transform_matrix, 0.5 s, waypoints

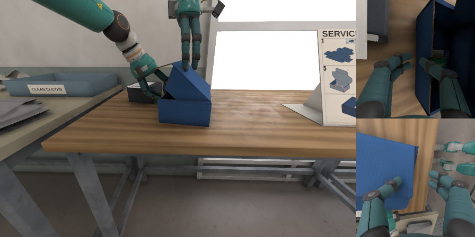R 566 -33 173, -17 -2 -99, -98 -4 17, 55, tips 0 -38 146, 12 34 147, -12 34 147. L 691 53 60, 28 -44 -85, -22 -89 39, 15, tips 0 16 146, 12 -16 147, -12 -15 147. Base. Head -1 26. Camera 192 -1 198, 90 -1 -44, -2 -100 0
right matrix: 0.045 -0.985 -0.169 0.566 -0.999 -0.042 -0.017 -0.033 0.009 0.170 -0.985 0.173; gripper: 0.055; thumb: 0.000 -0.038 0.146; index: 0.012 0.034 0.147; middle: -0.012 0.034 0.147
left matrix: 0.935 -0.220 0.279 0.691 -0.078 -0.893 -0.444 0.053 0.347 0.393 -0.852 0.060; gripper: 0.015; thumb: 0.000 0.016 0.146; index: 0.012 -0.016 0.147; middle: -0.012 -0.015 0.147
base: 0.000 0.000 0.000
head: -0.017 0.452

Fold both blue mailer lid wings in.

right matrix: 0.049 -0.984 -0.172 0.566 -0.999 -0.047 -0.014 -0.032 0.006 0.173 -0.985 0.171; gripper: 0.061; thumb: 0.000 -0.043 0.146; index: 0.012 0.035 0.147
left matrix: 0.934 -0.221 0.282 0.666 -0.080 -0.896 -0.437 0.078 0.349 0.386 -0.854 0.067; gripper: 0.025; thumb: 0.000 0.022 0.146; index: 0.012 -0.019 0.147; middle: -0.012 -0.019 0.147
